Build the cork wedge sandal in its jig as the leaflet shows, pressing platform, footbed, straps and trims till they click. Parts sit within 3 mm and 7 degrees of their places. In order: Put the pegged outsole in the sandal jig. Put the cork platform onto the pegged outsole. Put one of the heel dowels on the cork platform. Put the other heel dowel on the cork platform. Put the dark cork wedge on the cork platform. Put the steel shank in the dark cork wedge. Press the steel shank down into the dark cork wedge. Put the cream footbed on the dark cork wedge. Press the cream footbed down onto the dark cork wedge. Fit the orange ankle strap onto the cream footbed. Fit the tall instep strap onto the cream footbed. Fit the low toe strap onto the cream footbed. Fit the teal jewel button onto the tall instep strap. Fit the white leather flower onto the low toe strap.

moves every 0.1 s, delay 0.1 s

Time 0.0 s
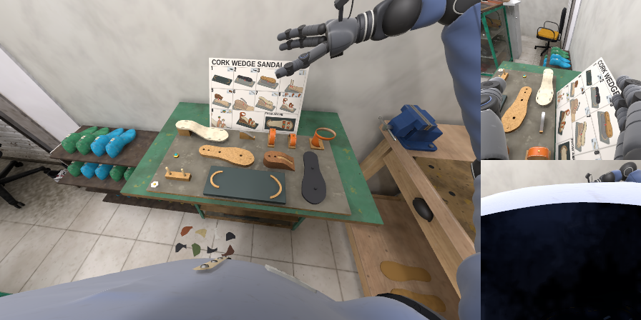C551 R530543385409536519516488598152t500408677i515590678m485590678e665580307 E511551

R498499499
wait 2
R498498498501499499500
R497498498502499498500
R496499498503499498500
R496500498504499497500
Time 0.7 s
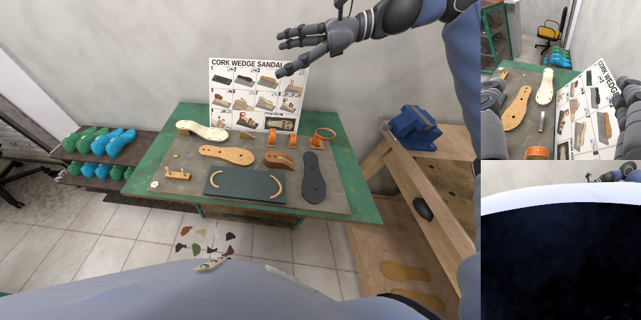C551 R529543385409538519515485598152t500408677i515590678m485590678e665579307 E511551

R496500497505498497500e504493497
R496500497505497496500e504490498
R495499497506497495500e503490499
R494499497507497495500e502488501
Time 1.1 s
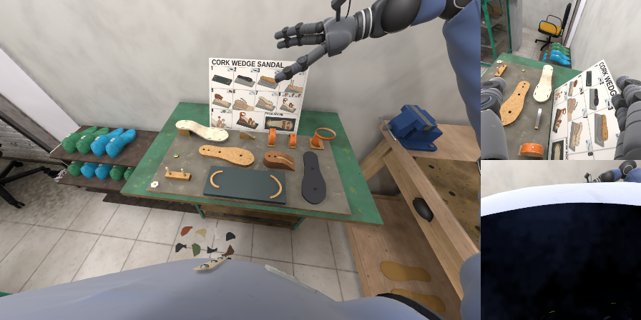C551 R528543384411541519510477597152t500408677i515590678m485590678e666575308 E511551

R494500496507497495500e504488498
R495500496508496494500e504487498
R495501496509496493500e502485501
R495501496509496493500e502484501
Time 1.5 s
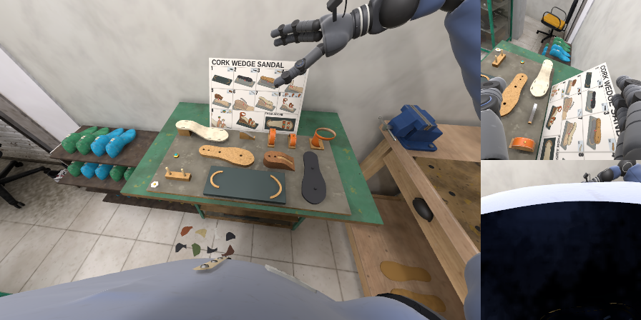C551 R526544383413546519502465594152t500408677i515590678m485590678e666569308 E511551

R495501495509495492500e503483499
R496500495510494492500e503482499
R496502495511494491500e503480499
R497502496511494491500e503479499
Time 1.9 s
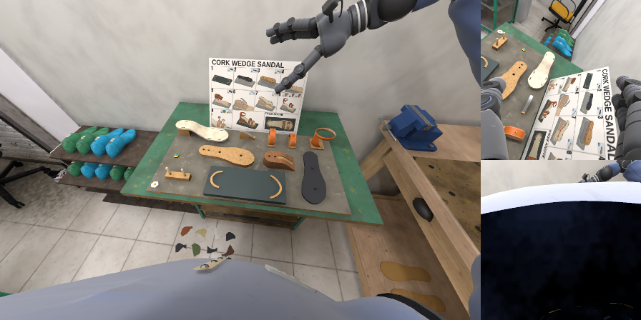C551 R525546381417553520490452587152t500408677i515590678m485590678e667561309 E511551

R497501496512494491500e504478498
R498502495512493490500e504477497
R499502495512492489500e503476498
R500502495512492489500e503477497
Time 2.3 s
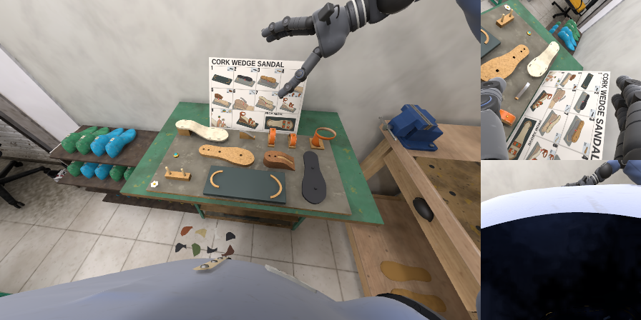C551 R525546380423561522474440575152t500408677i515590678m485590678e668549309 E511551

R501503495512492489500e503476495
R502503495512492488500e503474495
R503503496512491488500e503474494
R505503496513490488500e503473491
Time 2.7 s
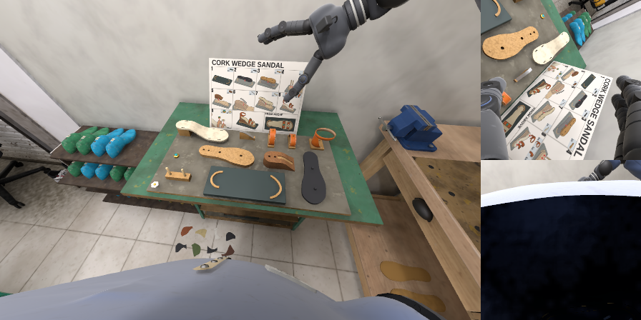C551 R526549379431568524454433559152t500408677i515590678m485590678e668539307 E511551

R507503496512490487500e503474492
R508502496512491487500e502475492
R508502496512490487500e503475490
R510502496512490487500e502473488
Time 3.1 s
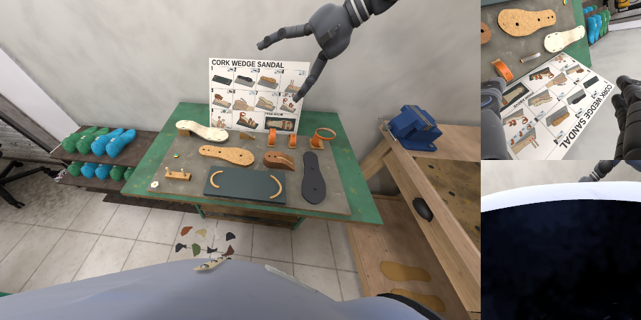C551 R531551377440575528435434538152t500408677i515590678m485590678e669527304 E511551

R511501496511490486500e503473488
R512501496511489486500e501473488
R513500497511489486500e501474487
R515500497510489486500e501475486
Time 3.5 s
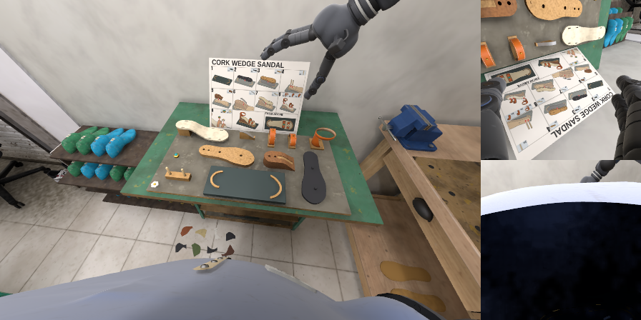C551 R537553377451581532418444515152t500408677i515590678m485590678e669515299 E511551

R517500496509489485500e502475485
R518500496509489485500e501475484
R518499496509489485500e502476483
R519498495508490486500e501478483
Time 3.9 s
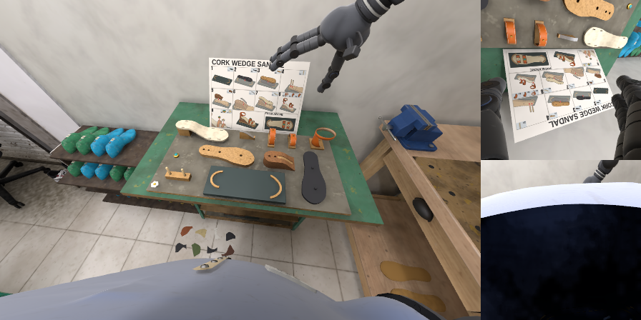C551 R545553376462585536408462494152t500408677i515590678m485590678e669504293 E511551

R520497495508490486500e501478482
R520498495507490486500e500479482
R520497495506489486500e500480482
R521496495506490486500e499481482
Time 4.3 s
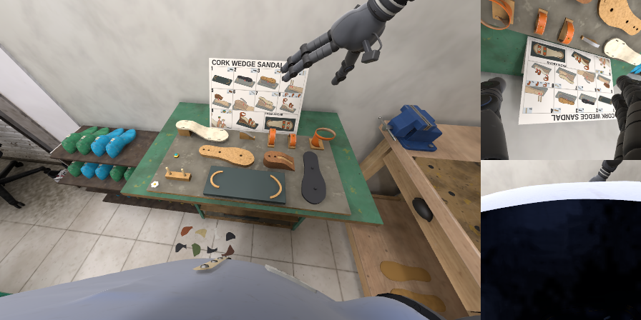C551 R555553374474588541405483476152t500408677i515590678m485590678e669495285 E511551

R521496495505490486500e500481481
R521496494505490486500e500483481
R521495494505491487500e501485480
R521494494504491487500e501485480
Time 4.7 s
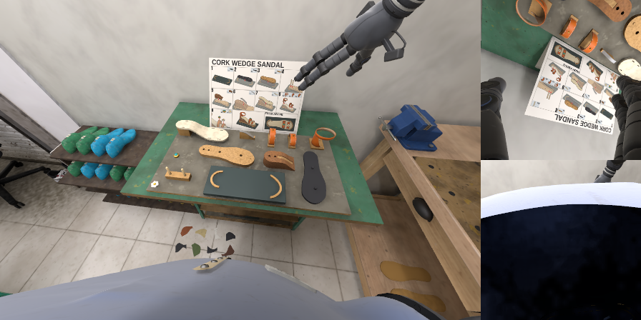C551 R565552372485588545408504461152t500408677i515590678m485590678e669487277 E511551

R521494493503491487500e500485481
R520494493503492488500e500487482
R520495493502492488500e500488482
R519495493502492488500e500489482
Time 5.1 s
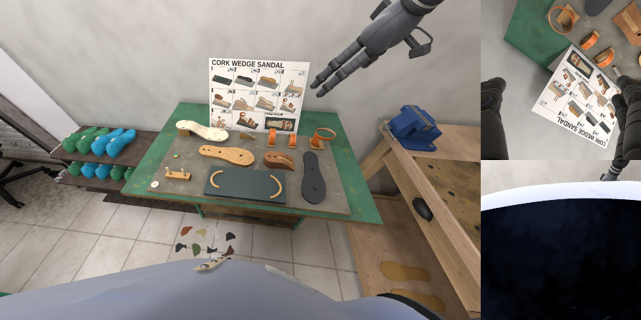C551 R575550370494588547416521450152t500408677i515590678m485590678e669480269 E511551

R518494493502493489500e500491482
R518494493501494490500e501492483
R517495493501494490500e501492484
R516495493501494490500e501493484
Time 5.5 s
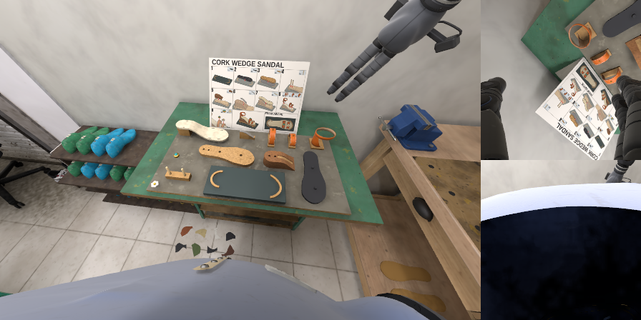C551 R583548368502587549426534442152t500408677i515590678m485590678e668475262 E511551

R515495492500494491500e501494484
R515495493500495492500e502496485
R513495493500495493500e502496486
R512495494500495493500e501497487
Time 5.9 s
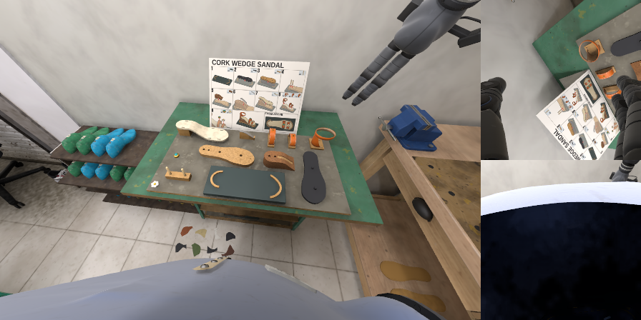C551 R590547365508586550436543436152t500408677i515590678m485590678e668472256 E511551

R511495494500496493500e501497488
R510495494500497494500e501498489
R508496494500497495500e502499490
R507497495500497495500e502500491
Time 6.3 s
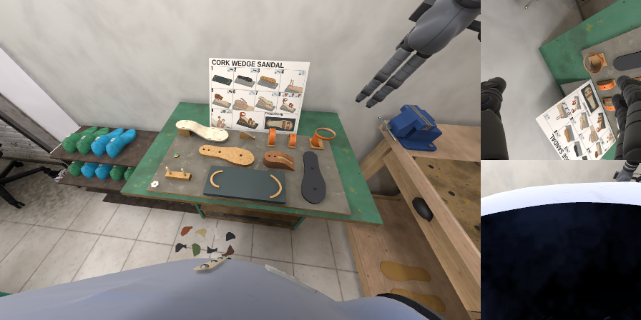C551 R595545363512586550444548432152t500408677i515590678m485590678e668470252 E511551

R506497496500497495500e502500492
R505497496500498496500e502501493
R504497496500499497500e502501494
R502498497500499498500e503502495
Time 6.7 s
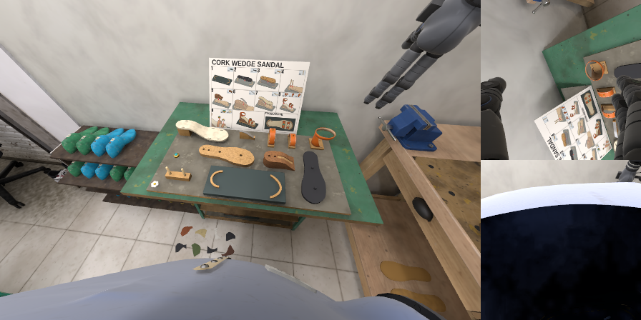C551 R599544361516585551449551431152t500408677i515590678m485590678e667469249 E511551

R501498498e503502496
Re503503498
R499498499
hold
hold
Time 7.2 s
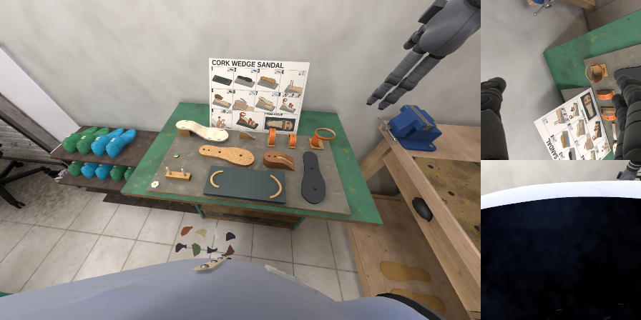C551 R599545361516585551450551430152t500408677i515590678m485590678e667469248 E511551

hold
hold
R497497498
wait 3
B499499501
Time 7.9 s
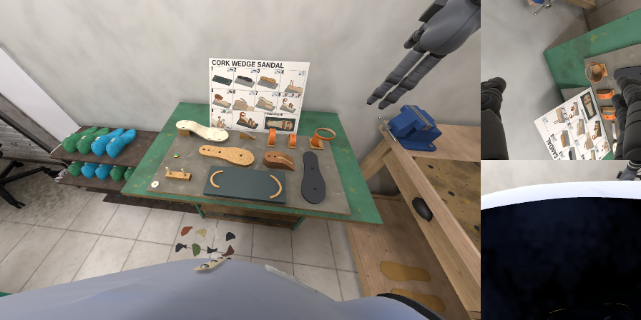C551 R599544361516585551450551430152t500408677i515590678m485590678e667469248 E511551

B493496508
B484490518
R499498497500500499500 B475483529
R499497496 B466477540
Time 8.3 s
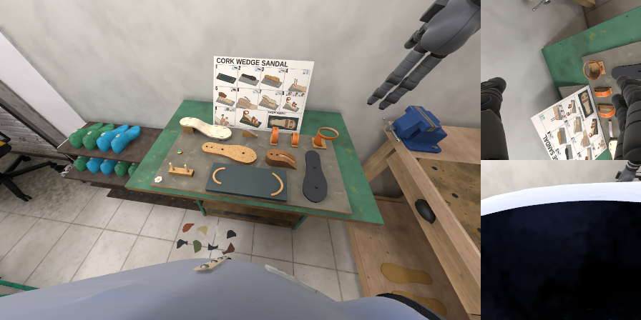C551 R599544360516585550450551430152t500408677i515590678m485590678e668468247 E511551

B459472549
B453467556
R499499500 B449464560
B446461565
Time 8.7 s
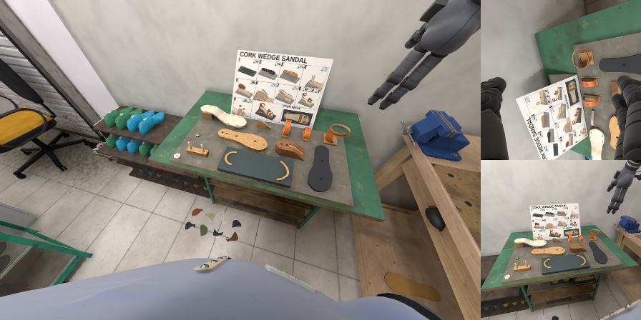C551 R599544361517585550450551430152t500408677i515590678m485590678e667468248 E511551

B446461565
B448463562
B451465558
B456470552
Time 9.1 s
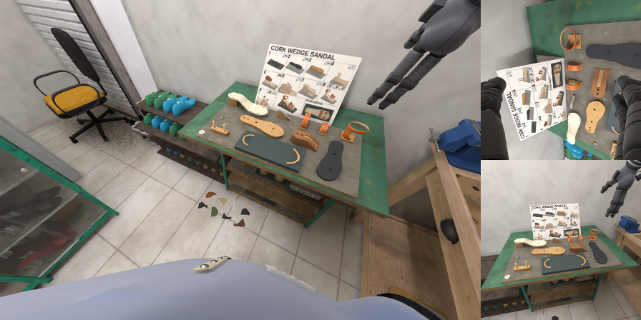C551 R599544361517585550450551430152t500408677i515590678m485590678e667468249 E511551

B462475544
B470480535
B480486523
B490493512
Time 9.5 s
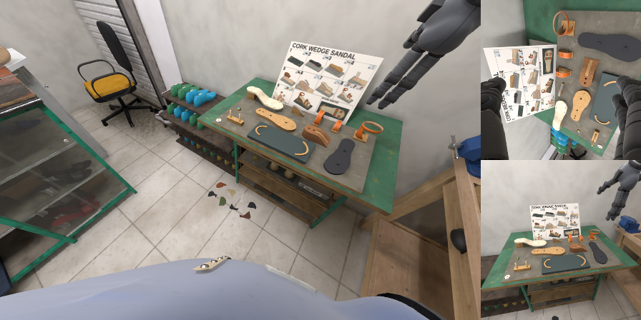C551 R599544362517585550450551430152t500408677i515590678m485590678e666468250 E511551

hold
hold
hold
hold
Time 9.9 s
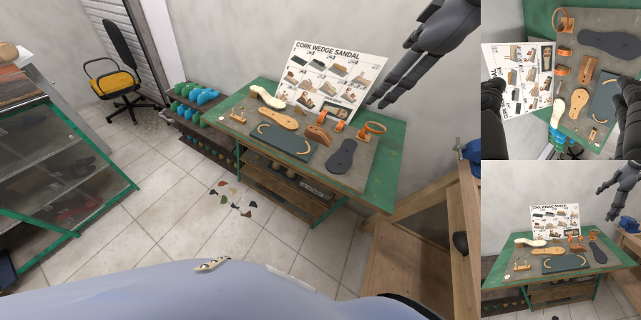C551 R599544361517585550450551430152t500408677i515590678m485590678e667468248 E511551

hold
hold
hold
hold
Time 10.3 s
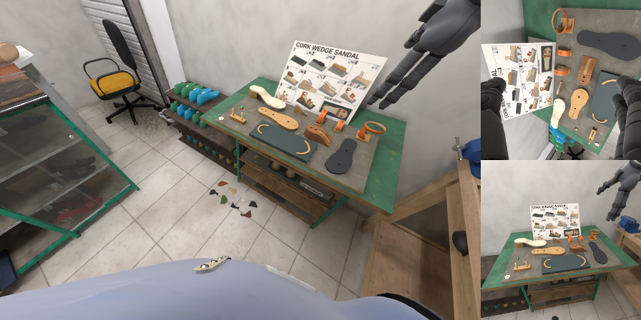C551 R599544361516585550450551430152t500408677i515590678m485590678e667468249 E511551

R498501499
R499508498e504514498
R499517498e504523498
R499523499e504528499
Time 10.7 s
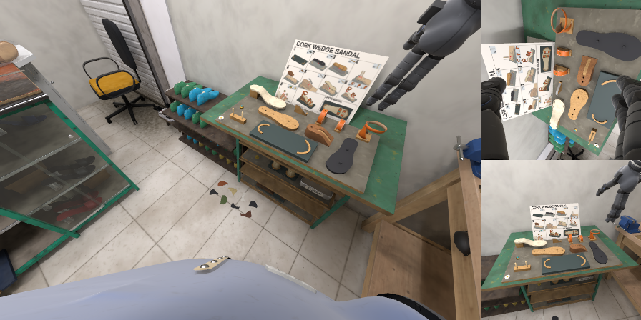C551 R599545361516585550450551430152t500408677i515590678m485590678e667469249 E511551

R499524500e504527500
R498522499e504526500
R498519499e503525499
R498519499e503525498
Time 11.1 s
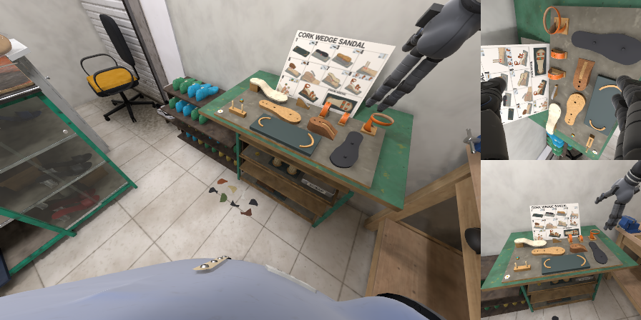C551 R599546361516585550450551430152t500408677i515590678m485590678e667469249 E511551

R498518499e503525498
R499512499e502522496
R499504499
hold
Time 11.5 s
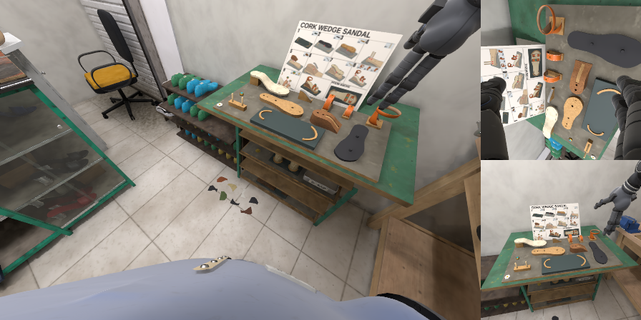C551 R599544361516585550450551430152t500408677i515590678m485590678e667468248 E511551

hold
hold
hold
E497497
E480479
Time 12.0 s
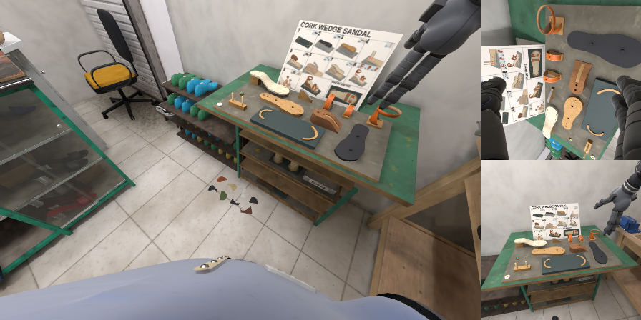C551 R599544361516585550450551430152t500408677i515590678m485590678e667468248 E511551

E454452
E430428
E424421
E440438
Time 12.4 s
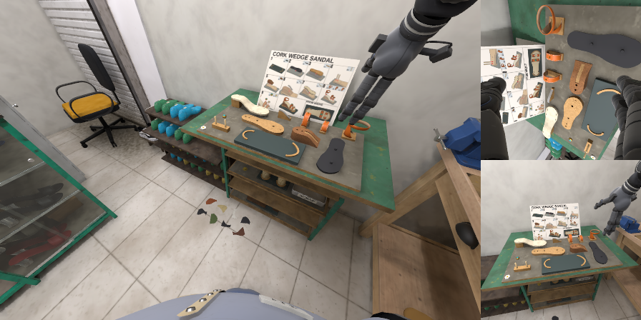C540 R573548375507585553464551422152t500408677i515590678m485590678e661472277 E500539

hold
hold
hold
hold
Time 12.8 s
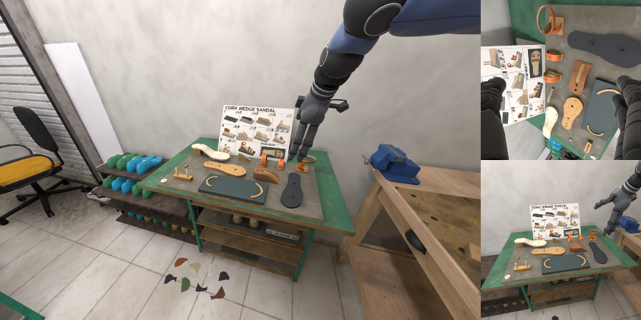C530 R549552383498585553477551417152t500408677i515590678m485590678e651476301 E491530

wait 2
Rt500501500i500499500m500499500
R500500499499496498500t500509500i500491500m500491500
R501501499497492495500t500512500i500488500m500488500
R502503499494486492500t500511500i500489500m500489500
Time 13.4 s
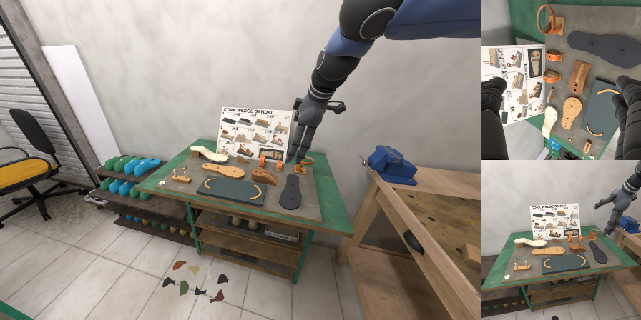C530 R549552383498585552482551416148t500414677i515584679m485584679e651476302 E491530

R502505498492482489500t500509499i500490499m500490499
R504507499491478488500t500507500i500489500m500489500e499502504
R504509499490475488500t500506500i500489500m500489500e499502504
R505510499490473489500t500506500i500488500m500488500e499504506
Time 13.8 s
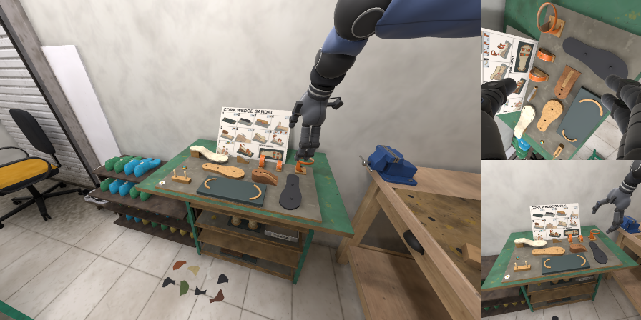C530 R550555383498591540515540410122t500426677i515570678m485570678e650476304 E491530

R505512498490473490500t500507500i500489500m500489500e498504508
R504513499490473491500t500507500i500489500m500489500e497504509
R504515499489472492500t500508500i500488500m500488500e496504511
R505517499489472493500t500508500i500489500m500489500e496505512
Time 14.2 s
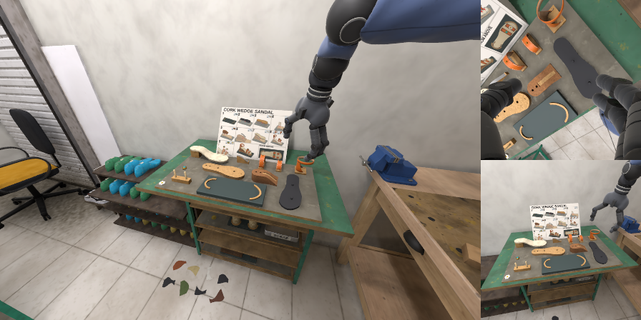C530 R553561383499597525554522419101t500433677i515557678m485557678e647477307 E491530

R505520499489472494500t500509500i500495500m500495500e495506513
R505525499490472495500t500509500i500496500m500496500e496508514
R504530499490473497500t500510500e496510516
R504534498491477498500t500498500i500499500m500499500e498513516
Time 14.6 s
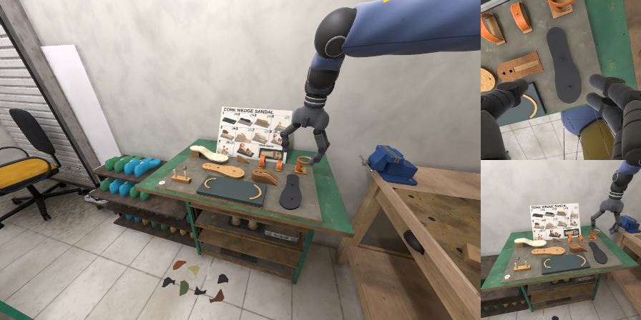C530 R555571382500600509585505447083t500444677i515549678m485549678e645479313 E491530

R502535499494483499500t500506499i500493499m500493499e499515516
R501527499497491499500t500503500i500499500m500499500e501513512
R500518498499496500500e503510507
R499508498t500502500i500503500m500503500
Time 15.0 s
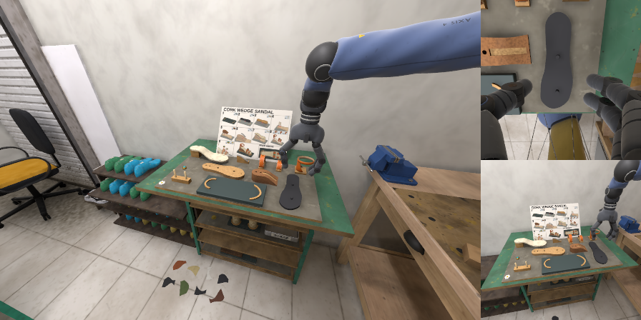C530 R556585382500600500594500466074t500449677i515545678m485545678e644483318 E491530

R499501499
hold
hold
R498507500
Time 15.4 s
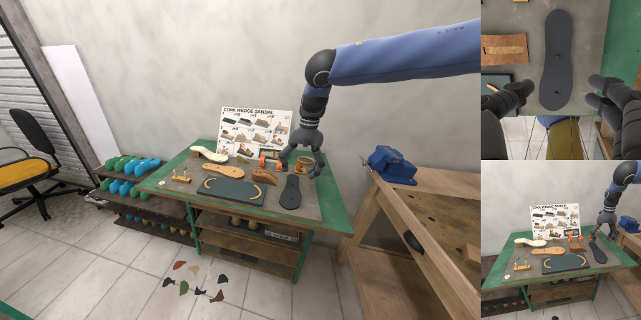C530 R556587382500600500594500466075t500450677i515548678m485548678e645484318 E491530

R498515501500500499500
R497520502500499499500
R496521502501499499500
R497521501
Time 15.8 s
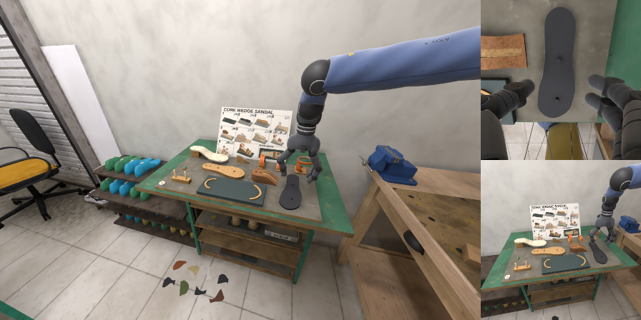C530 R556595383501600500594499467075t500450677i515548678m485548678e643487322 E491530

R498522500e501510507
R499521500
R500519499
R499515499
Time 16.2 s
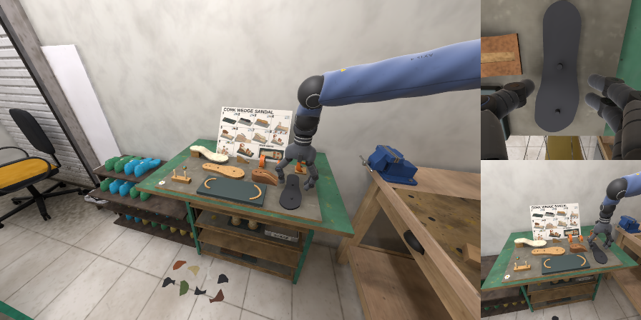C530 R555604383501600500594499467075t500450677i515548678m485548678e643490326 E491530

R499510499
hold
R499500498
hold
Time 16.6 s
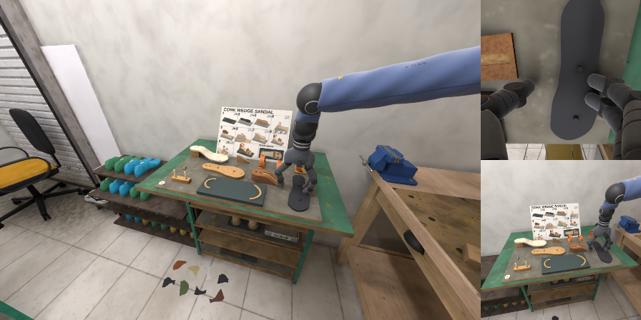C530 R555607383501600500594499467075t500450677i515548678m485548678e643492327 E491530

hold
R499492499m500499501
R500483499
R501476498e504492490
